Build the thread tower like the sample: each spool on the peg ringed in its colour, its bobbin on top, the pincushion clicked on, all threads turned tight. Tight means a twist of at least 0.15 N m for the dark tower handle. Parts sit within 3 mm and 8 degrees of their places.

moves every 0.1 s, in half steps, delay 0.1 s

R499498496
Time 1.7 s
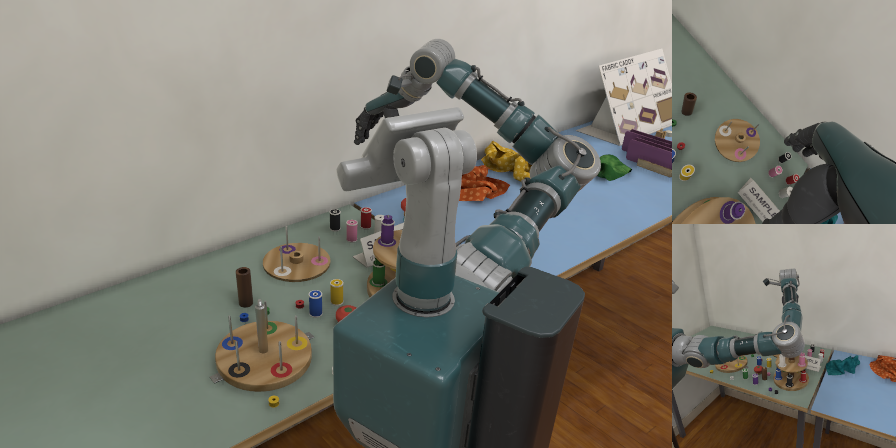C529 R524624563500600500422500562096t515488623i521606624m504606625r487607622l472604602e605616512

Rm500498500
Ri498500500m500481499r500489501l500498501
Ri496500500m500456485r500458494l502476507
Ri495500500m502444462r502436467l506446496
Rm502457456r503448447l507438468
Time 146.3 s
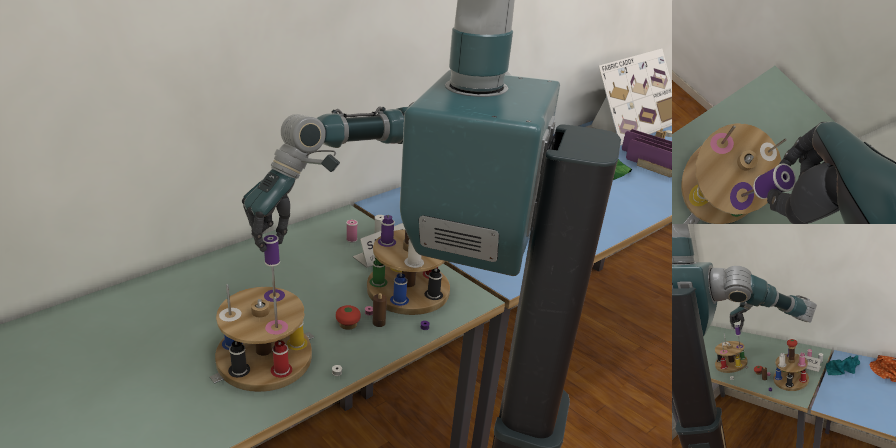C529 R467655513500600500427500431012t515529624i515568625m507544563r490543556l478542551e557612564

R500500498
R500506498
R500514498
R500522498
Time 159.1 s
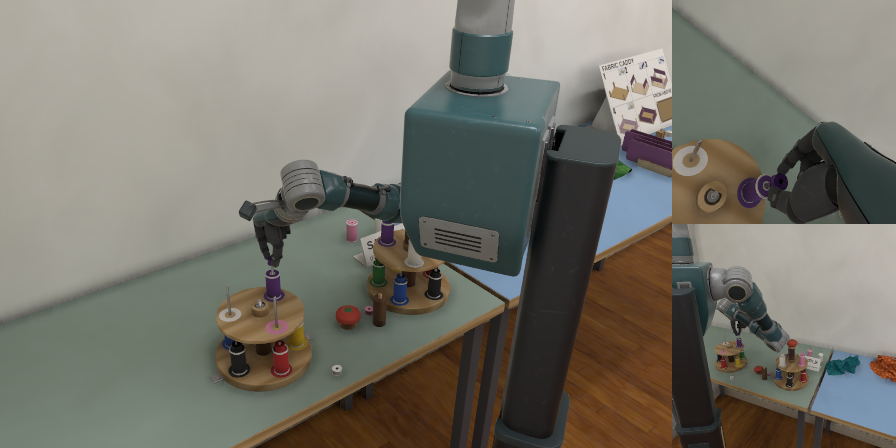C529 R467664513500600500442500581007t515531624i515562625m507544566r490542559l479541553e548646533

R502510498
R502510498
R501512496
R501512496e505496505
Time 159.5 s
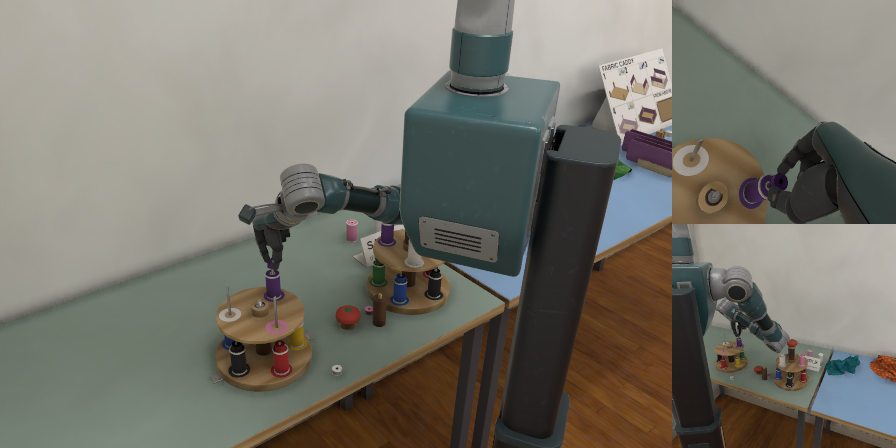C529 R466666513500600500442500581007t515531624i515562625m507544566r490542559l479541553e549646533

R501512496
R502510498
R502512498
R502510498
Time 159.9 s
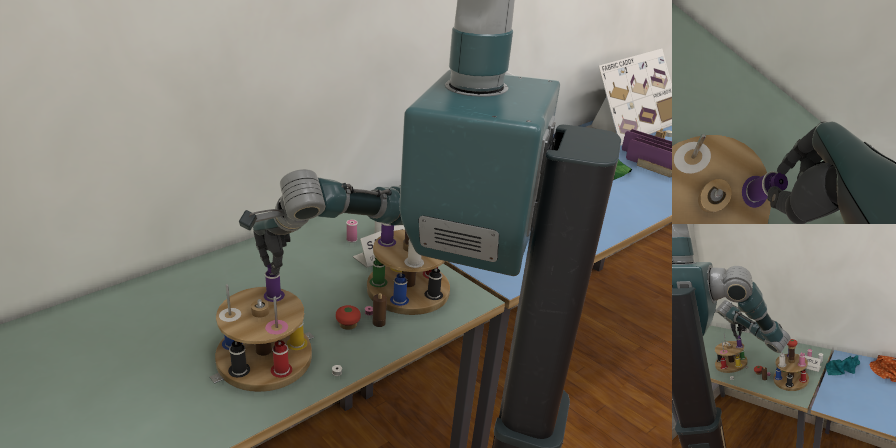C529 R467669513500600500442500581007t515531624i515562625m507544566r490542559l479541553e550646533

hold
hold
hold
Rt500502499i501498499
Rt500501500i500499500
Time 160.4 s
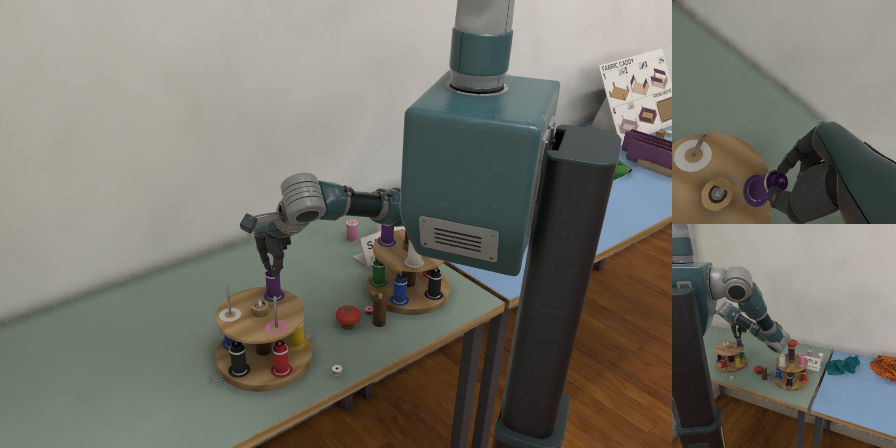C529 R467670513500600500442500581007t515531624i515562625m507544566r490542559l479541553e550646533

Rt500499500i500501500
Rt500498500i499502500
Rt500498500i499502500
Rt500497500i499503500
Rt500495500i500505500m500500502r500500502l500500502
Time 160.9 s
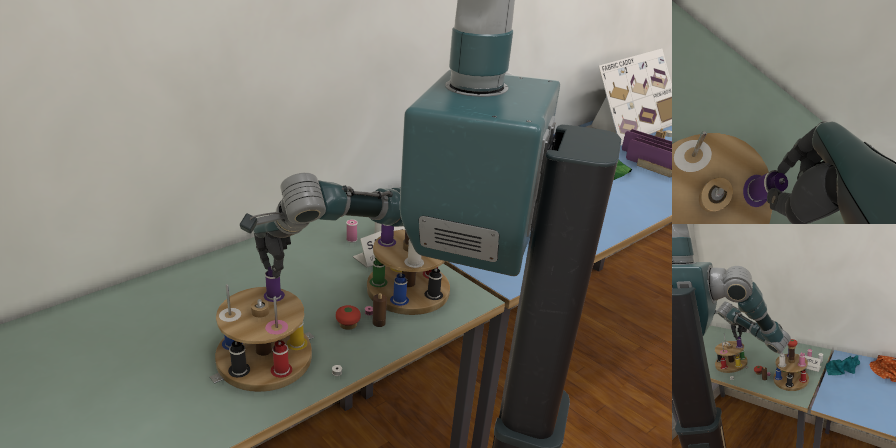C529 R467670513500600500442500581010t515529624i515564625m507544566r490542559l479541553e550646533

Rt500496500m500499505r500500503l500500503
Ri500503500r500501503
R502492498t500497500i500503500m500500505r500500502l501498503
R500476502t500493500i500507500m500500502r500500502l501498503
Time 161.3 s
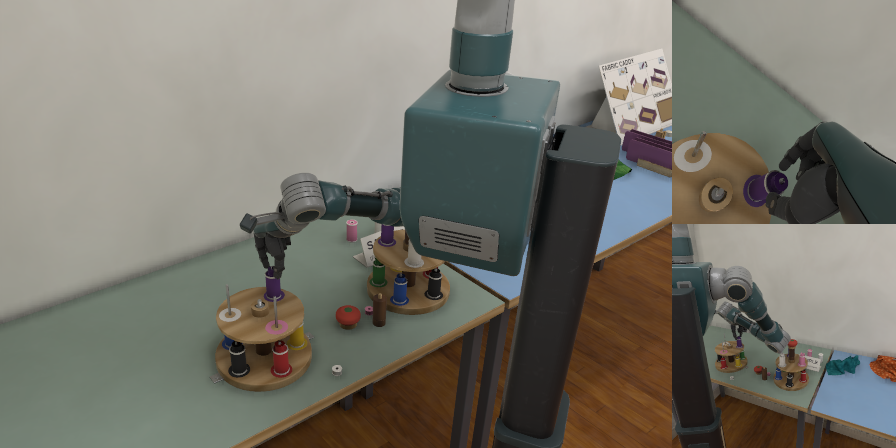C529 R467670513500600500442500581016t515525624i515569625m507543570r490542562l478541556e550646533

R498466516500496500500m500500502
R495468547500490500500m500500502r500500502l500500502
R491480578502486500500r500499501
R493494600500484500500r500499501
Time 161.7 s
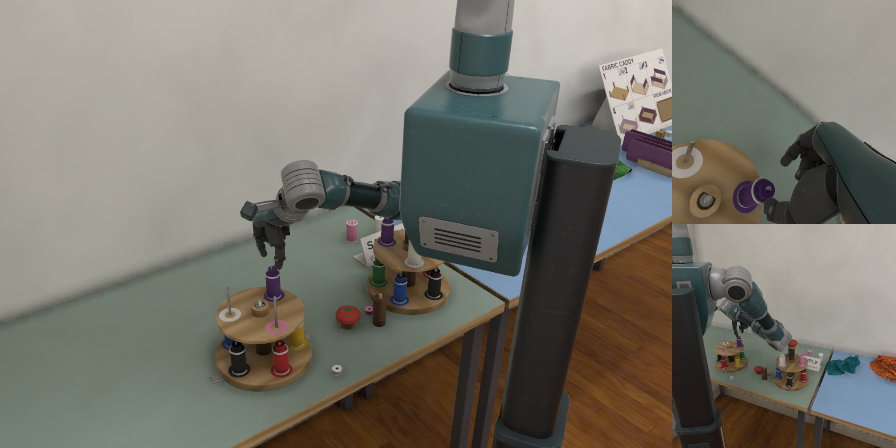C529 R466665518500600500439500579026t515518624i515575625m507543573r490542564l479539559e550644537

R496504610500482500500
R503508613500482500500r500499501e557446560
R508508610500482500500e559442556
R514510609500482502500r500499501
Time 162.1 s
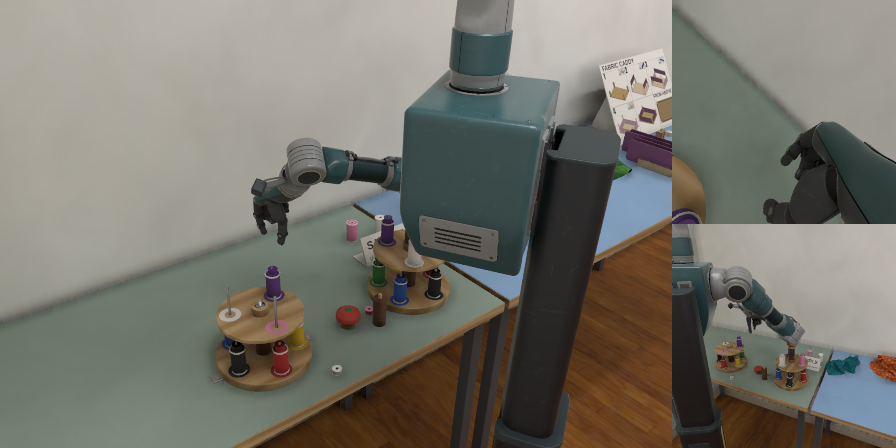C529 R465665540501600500430501571027t515518624i515576625m507543574r490541565l479539559e560635548

R522510608500482502500
R528512609500484502500
R534514606500484500500
R542516603500486500500
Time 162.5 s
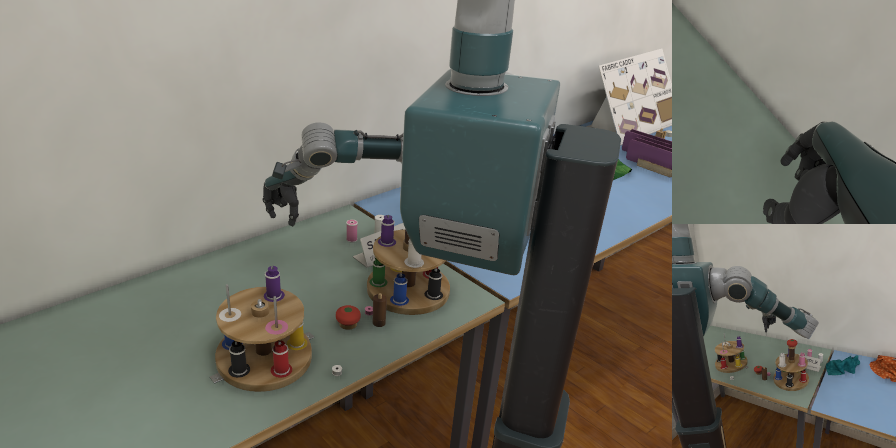C529 R469667564500600499421501561027t515518624i515576625m507543574r490540566l479539559e572623557

R549518600502486502500
R556522595502488502500
R562524590500488502500
R569526585500490500500
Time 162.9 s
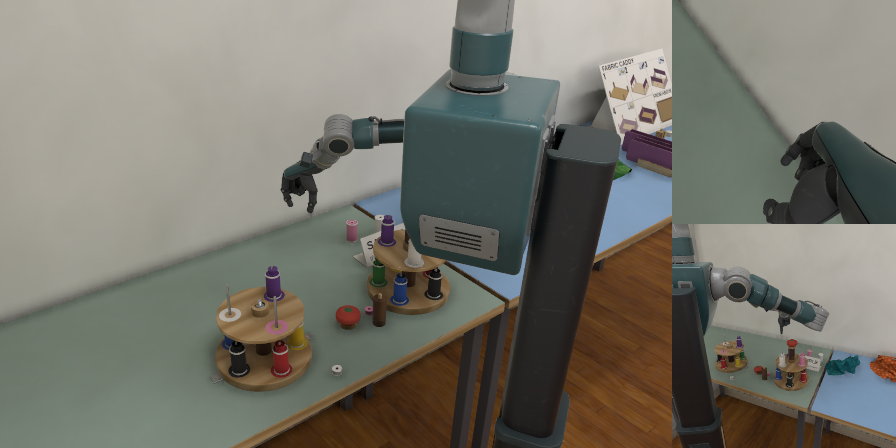C529 R479672585500600500415500553027t515518624i515576625m507543574r490540566l479539559e581612561

R575526582500490500500
R578528575500492500500
R583530571500492500500
R589532566502494500500
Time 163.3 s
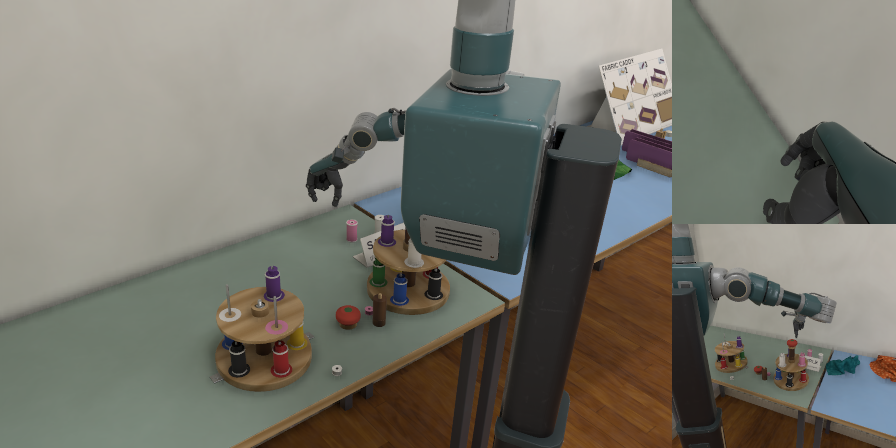C529 R494677603500600499412500547027t515518624i515576625m507543574r490540566l479539559e588602564

R592532561502494500500
R593532555
R592534549500496500500
R591534543500496500500
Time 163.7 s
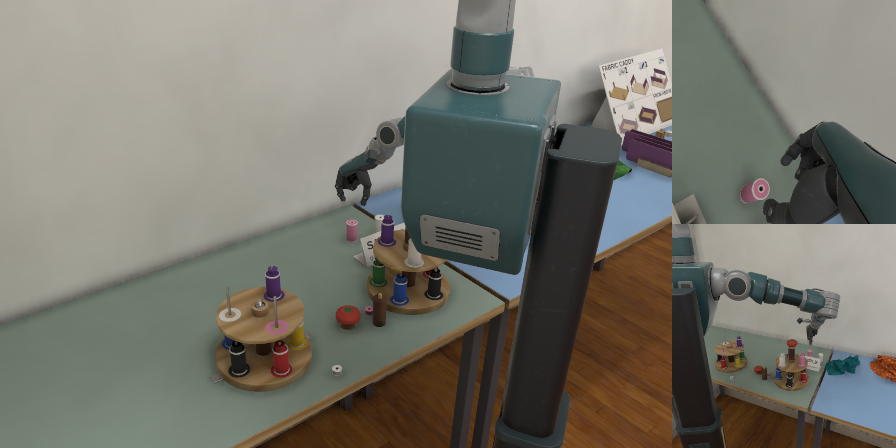C529 R512684617500600500410500543027t515518624i515576625m507543574r490540566l479539559e592597564

R582536532
R554536520
R527532506
hold
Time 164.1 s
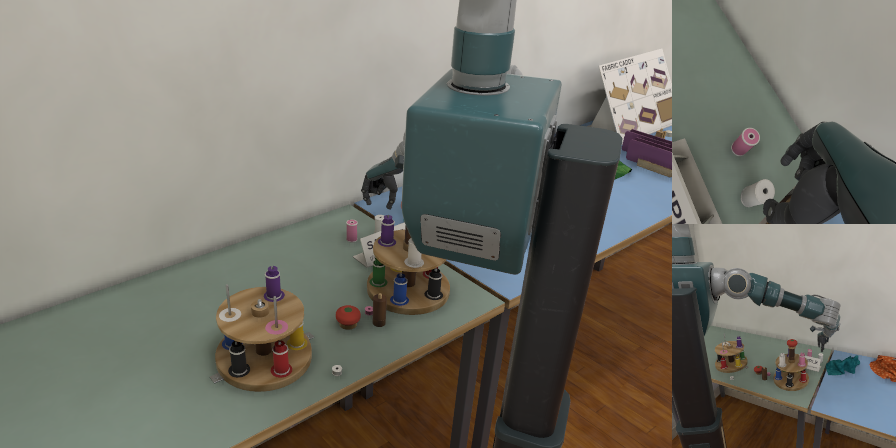C529 R528692624500600500409500541027t515518624i515576625m507543574r490540566l479539559e595604560

R501502496
hold
hold
hold
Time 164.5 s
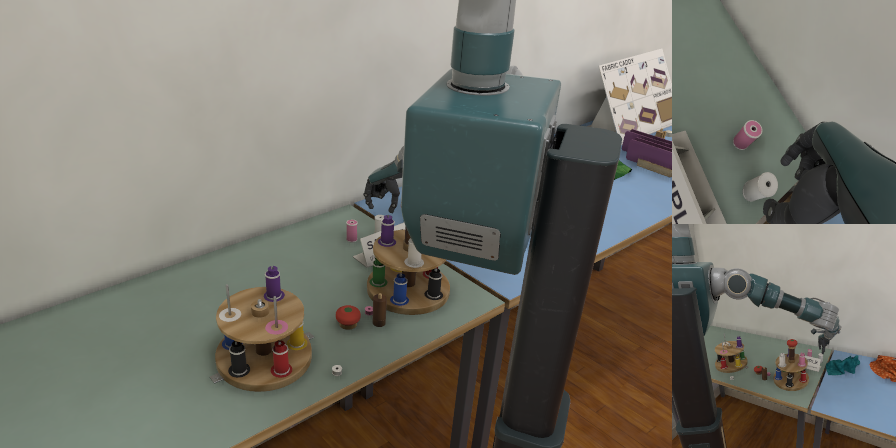C529 R529695625500600500409500541027t515518624i515576625m507543574r490540566l479539559e595606559

hold
hold
R502496498
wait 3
R499510496
R497526496
R497540496
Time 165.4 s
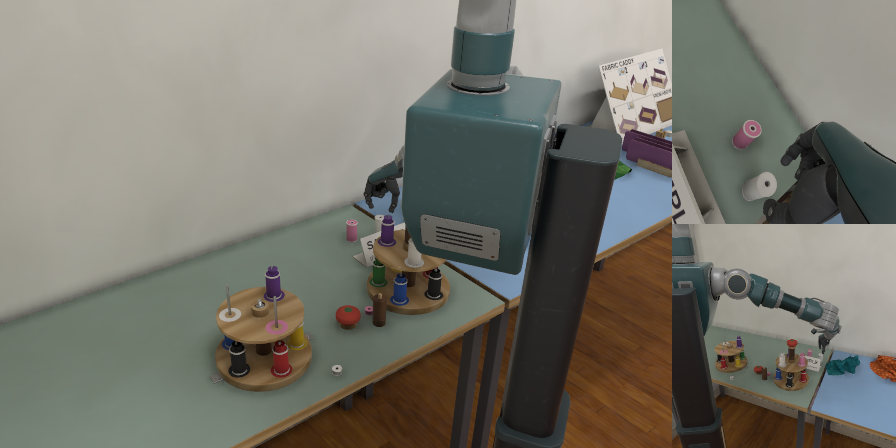C529 R529695625500600500409500541027t515518624i515576625m507543574r490540566l479539559e595607559

R499542496
R501536496
R501524496
R501510496
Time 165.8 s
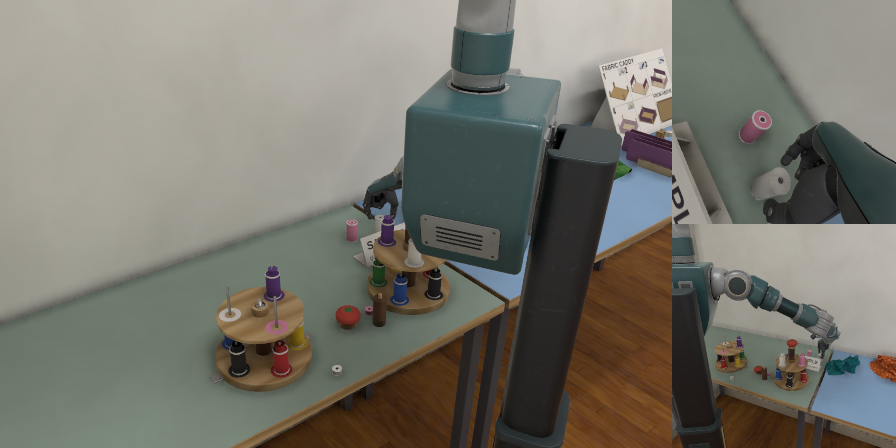C529 R529704625500600500409500541027t515518624i515576625m507543574r490540566l479539559e590615557

hold
hold
Rt500505500i500495500
hold
Rt500505500i500495500
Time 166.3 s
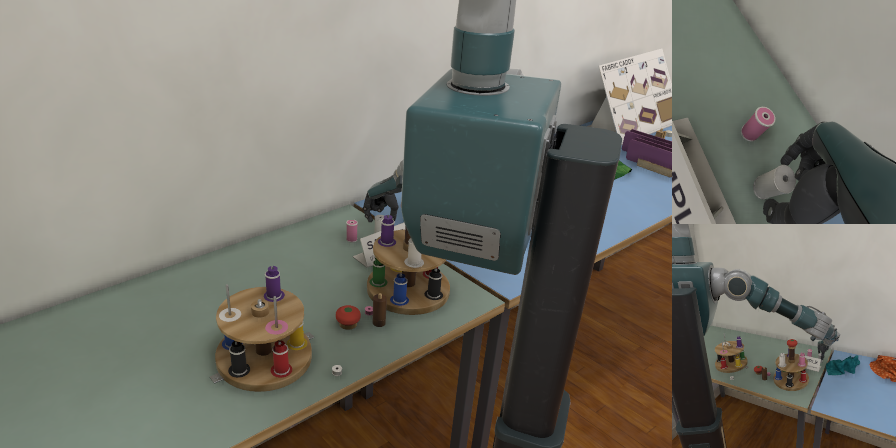C529 R529705625500600500409500541026t515518624i515575625m507543574r490540566l479539559e589617556

Rt500504500i500495500
Rt500504500i500495500
Rt500504500i500495500
Rt500504500i500495500
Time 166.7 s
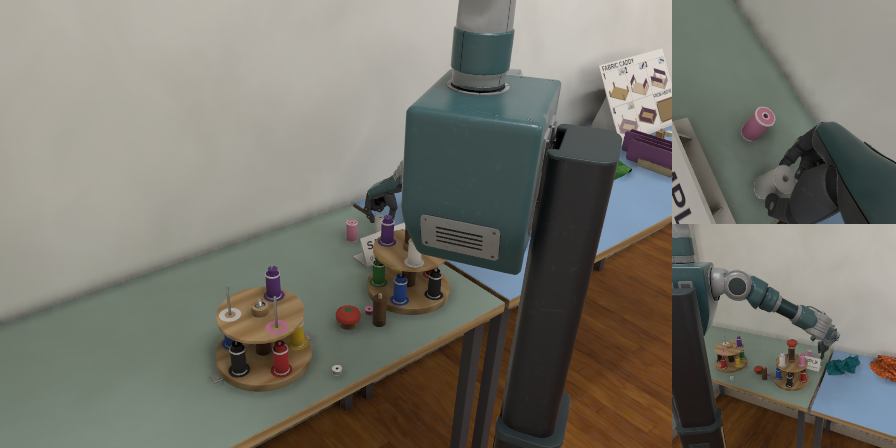C529 R529705625500600500409500541017t515524624i515568626m507543574r490540566l479539559e589617556

Rt500503499i500496499
Rt500508498i501492498m500500498r500500498l500500498
Rt501513497i502487496m500500497r500500497l501500497
R499488496m500500497
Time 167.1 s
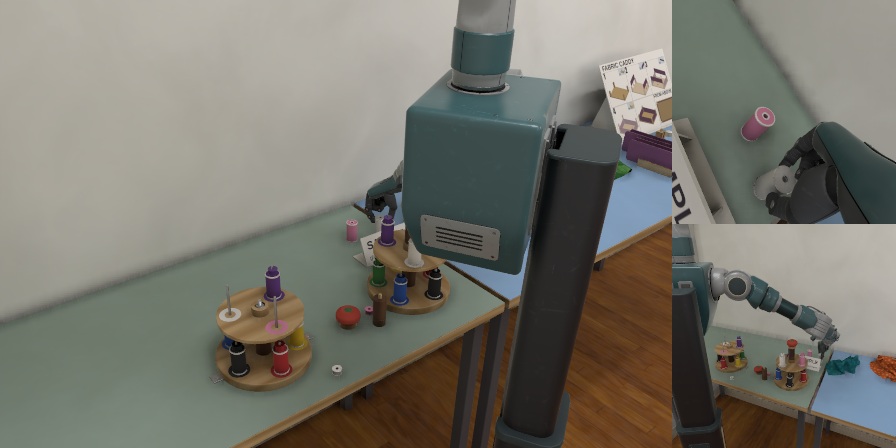C529 R529705625500600500409500541015t515525624i515566625m507543574r490540566l479539559e589617556

R497470494t502513497i502487497m500500497r500500497l501501497e509478509
R487446492m500500497r500500497e517456518
R471424484m500500497l500500498e520434523
R454418474m500500497r500500497l500500498e512428527
